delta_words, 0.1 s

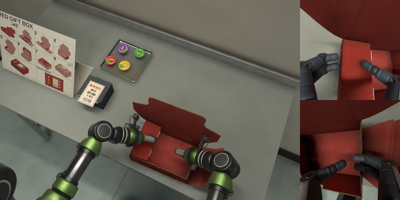R 126 1084 292, -15 96 24, 91 23 -35, 14, tips 0 -16 129, 12 14 131, -12 15 131. L -45 1068 394, 38 83 41, 88 -19 -44, 48, tips 0 33 130, 12 -32 131, -12 -31 130. Base. Camera 1147, -2 89 45, 100 2 0

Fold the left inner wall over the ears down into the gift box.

R left 1 down 8 near 1 tipleft 1 open 5t500500500i500504502m500506504 L right 4 down 12 away 4 tipaway 6 ccw 1 tipleft 3 open 1t500500500i500500500m500499500 B500500500
